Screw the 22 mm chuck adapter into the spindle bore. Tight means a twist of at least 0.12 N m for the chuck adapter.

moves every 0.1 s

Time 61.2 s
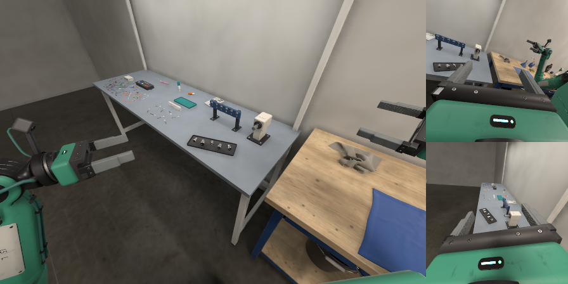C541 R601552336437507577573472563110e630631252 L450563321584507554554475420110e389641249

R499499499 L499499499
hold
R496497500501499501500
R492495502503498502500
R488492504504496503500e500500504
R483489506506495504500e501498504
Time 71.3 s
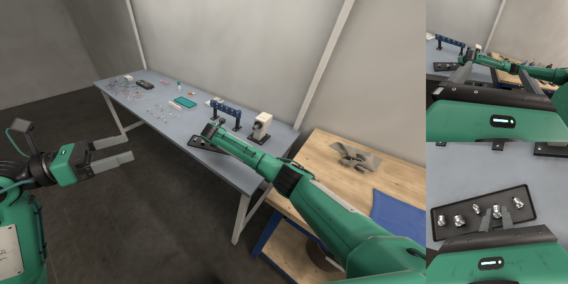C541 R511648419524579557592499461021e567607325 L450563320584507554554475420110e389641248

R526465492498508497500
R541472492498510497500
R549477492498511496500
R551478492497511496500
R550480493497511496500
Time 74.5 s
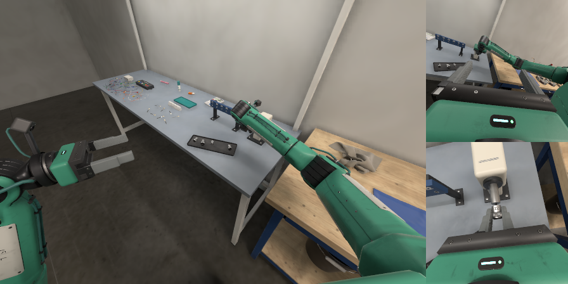C541 R554629423540579546575501434021e588599326 L450563320584507554554475420110e389641248

R502498501513500514500
R502499501513500514500
R502498501513500515500
R502499501513500514500
R502499501513500514500
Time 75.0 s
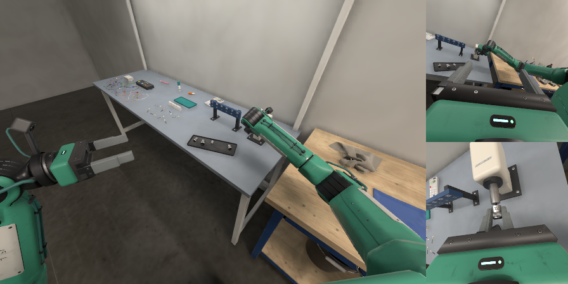C541 R554629423519574564570536438021e600607317 L450563320584507554554475420110e389641248

R501499501513500514500
R501499501513500514500
R501499501513500514500
R501498500513500515500
R501498501513500515500
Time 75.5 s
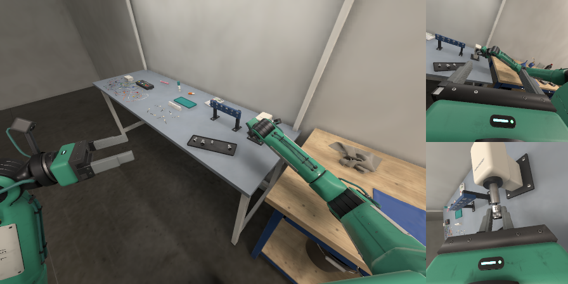C541 R554629424500559581556567451021e608615307 L450563320584507554554475420110e389641248

R501498500512501513500
R500499499507501508500
R498499497
hold
R498499497500500501500
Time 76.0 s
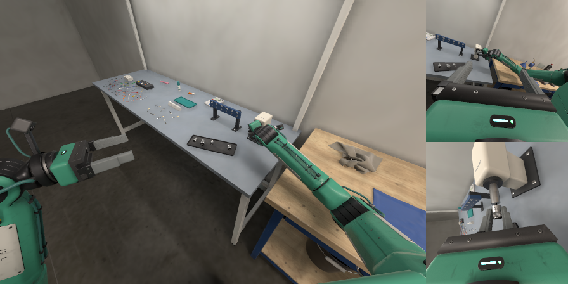C541 R553629423495551586549576457021e609619302 L450563320584507554554475420110e389641248

hold
hold
R499499498499500500513
R500499499499501499500
R501500500500505494500
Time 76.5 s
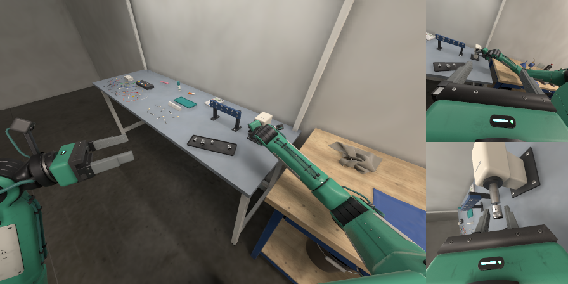C541 R554628423497552586549575456034e609619302 L450563320584507554554475420110e389641248

R502501501501509489500
R502500501501510486500
R501499501501511485500
R501499500502510485500
R502498500503510485500
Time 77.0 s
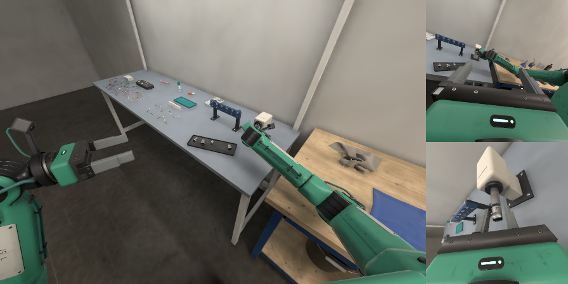C541 R555629424526546585559562448034e600620307 L450563320584507554554475420110e389641248

R502499500503509485500
R502499500502509485500
R502498500503508484500
R502499499503508484500
R501499499503507484500
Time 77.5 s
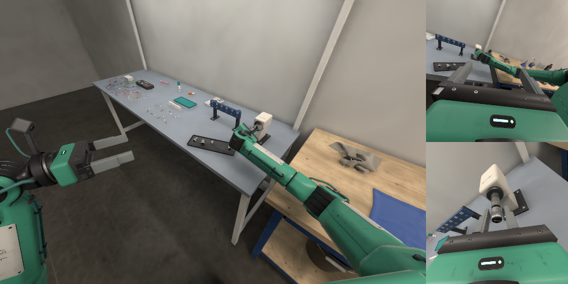C541 R555629425551530581566546441034e592619311 L450563320584507554554475420110e389641248

R501498499504507484500
R502498499504506484500
R501498499504506483500
R501498499504505483500
R501498499504504485500
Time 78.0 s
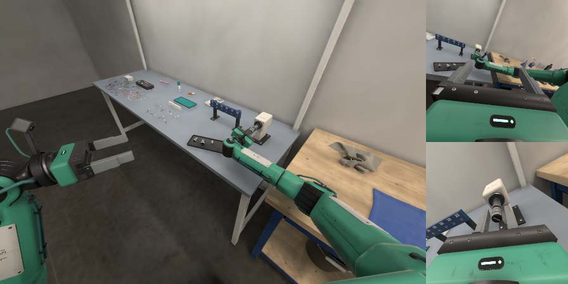C541 R556628425565505576572529437034e584618315 L450563320584507554554475420110e389641248

R501499498502502491500
hold
R501499499
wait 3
R500499499
hold
hold
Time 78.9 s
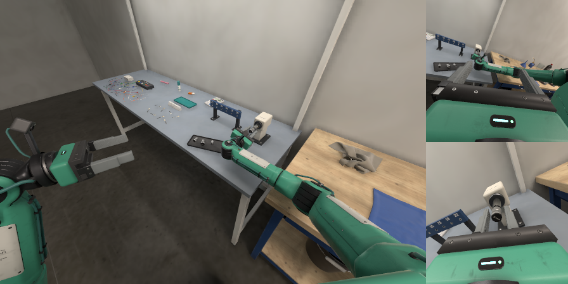C541 R555628425566501575572526436034e583618315 L450563320584507554554475420110e389641248

R500498498498501496497
R500497497493501490500
R500497498484501481500
R500498499475500472500
R500499499471500468500
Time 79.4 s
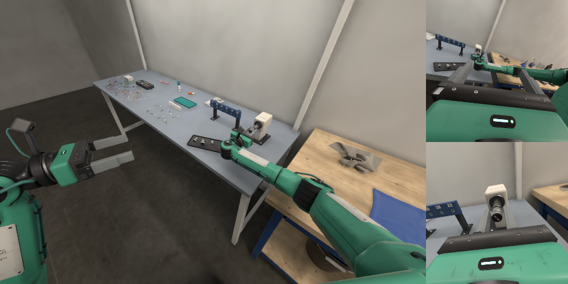C541 R555628424567499574574490434031e584616317 L450563320584507554554475420110e389641248

R501500499470500468500
R501500499471500468500
R501499499471500468500
R501499499470500468500
R501499499470500468500
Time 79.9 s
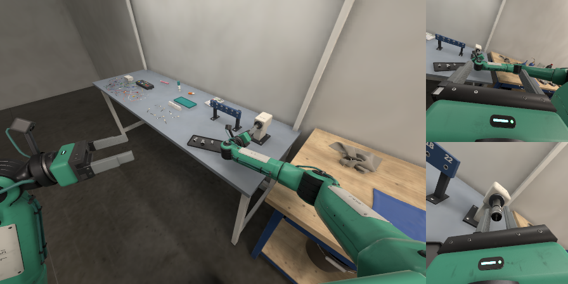C541 R555628424567499575544420460031e586609321 L450563320584507554554475420110e389641248

R501499499470500467500
R500499499471500469500
R500499499475500473500
R500498499480499478500e501482509
R500499498485500484500e498470515
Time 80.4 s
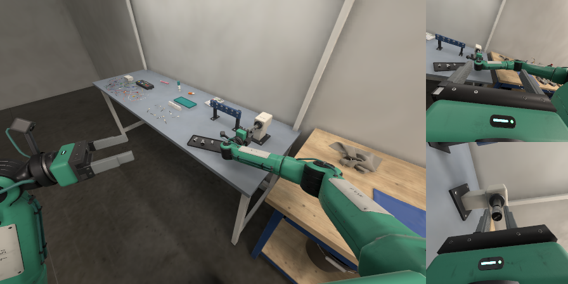C541 R555628424566499575492401506031e587602325 L450563320584507554554475420110e389641248

R501499499488500488500e496461518
R501499499489500489500e492458518
R501499499489501489500e485459517
R501499499490501489500e480462515
R501499498490500490500e479466513
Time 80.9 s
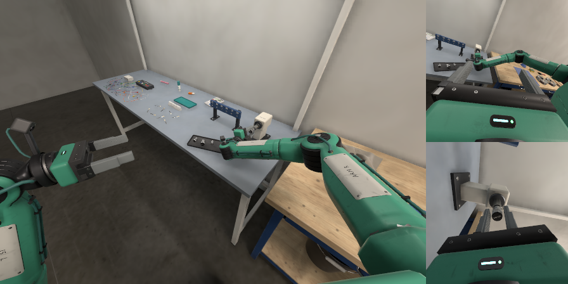C541 R555628424566499575469408526031e582580334 L450563320584507554554475420110e389641248

R502499498
R502498499498501499500
R501500499
R500500499500500500480
hold
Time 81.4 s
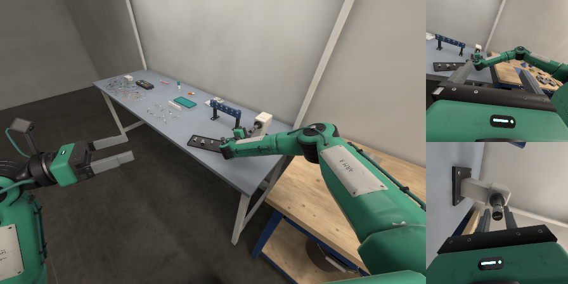C541 R555628424566500575465412531031e579575335 L450563320584507554554475420110e389641248

hold
hold
R501500498502500503500
R501500498515500518500
R500500498530500533500
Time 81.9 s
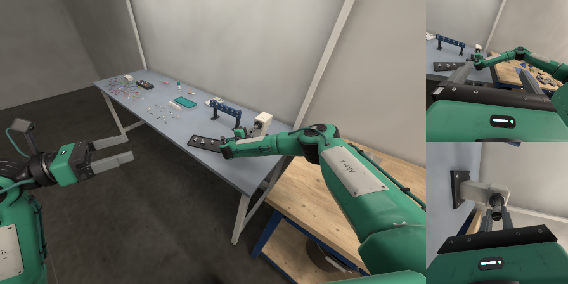C541 R555627424566500575475406522021e581576335 L450563320584507554554475420110e389641248

R500500499536500540500e505517495
R500499499537500541500
R500499499537500541500
R500498499537500541500
R500498498537500541500
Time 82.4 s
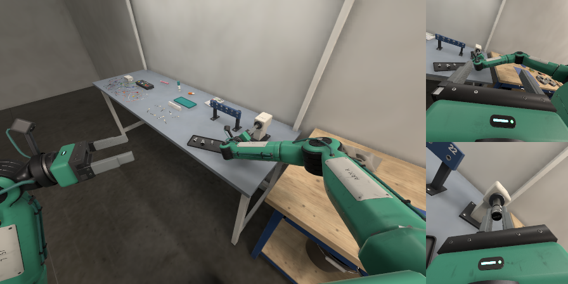C541 R555628424566500575547423457021e585586331 L450563320584507554554475420110e389641247

R500497498537500541500
R500497498538501541500
R500497498537501540500e499516494
R501497498538500541500
R501496498538501541500
